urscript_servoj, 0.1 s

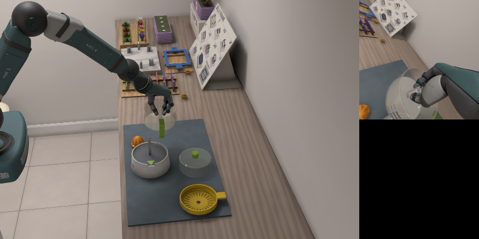R joints -13 28 108 7 0, 622 151 190, 1 0 -100, 97 23 1, 10, tips 15 32 124, 21 59 126, 4 56 125. Torso joints 722. Base. Camera 425 -1232 1126, 16 80 -57, 98 -20 -1
servoj([-0.2352, 0.4936, 1.8798, 0.1163, 0.0020])
rq_move(228)
set_thumb([0.015, 0.032, 0.124])
set_index([0.021, 0.059, 0.126])
set_middle([0.004, 0.056, 0.125])
set_torso([0.722])
set_base([0.000, 0.000, 0.0000])

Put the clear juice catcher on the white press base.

servoj([-0.1698, 0.3823, 1.9958, 0.1195, 0.0012])
rq_move(255)
set_thumb([0.017, 0.045, 0.120])
set_index([0.020, 0.048, 0.122])
set_middle([0.004, 0.053, 0.123])
set_base([0.000, 0.000, 0.0001])
